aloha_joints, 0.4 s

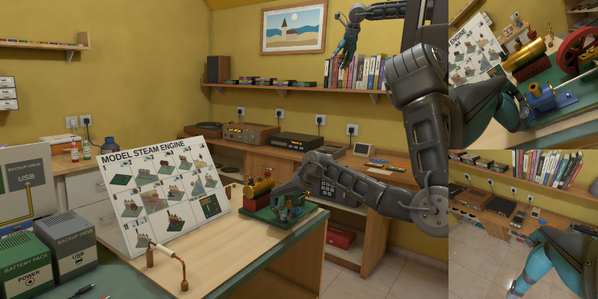R joints 2 135 11 105 -66 78 -61, 492 -417 559, 36 33 -87, 4 -94 -34, 96, tips 15 -12 123, 21 106 124, 4 106 125, -13 107 122. L joints -30 26 -8 131 -2 -65 36, 353 258 49, -1 -1 -100, -99 -15 1, 15, tips 11 -25 125, 19 -66 125, 7 -45 70, -10 -42 62. Torso joints 595. Base. Camera -122 1103 503, 64 -73 -24, -75 -66 1
[-0.521, 0.457, -0.146, 2.291, -0.039, -1.133, 0.620, 0.16, 0.011, -0.025, 0.125, 0.019, -0.066, 0.125, 0.007, -0.045, 0.070, -0.010, -0.042, 0.062, 0.027, 2.361, 0.199, 1.824, -1.154, 1.353, -1.061, 1.00, 0.015, -0.012, 0.123, 0.021, 0.106, 0.124, 0.004, 0.106, 0.125, -0.013, 0.107, 0.122, 0.595, 0.000, 0.000, 0.000]

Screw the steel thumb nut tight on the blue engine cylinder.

[-0.522, 0.457, -0.146, 2.291, -0.039, -1.133, 0.620, 0.00, 0.013, -0.042, 0.121, 0.018, -0.049, 0.121, 0.007, -0.045, 0.070, -0.010, -0.042, 0.062, 0.027, 2.361, 0.199, 1.824, -1.154, 1.353, -1.061, 1.00, 0.015, -0.012, 0.123, 0.021, 0.106, 0.124, 0.004, 0.106, 0.125, -0.013, 0.107, 0.122, 0.595, 0.000, 0.000, 0.000]
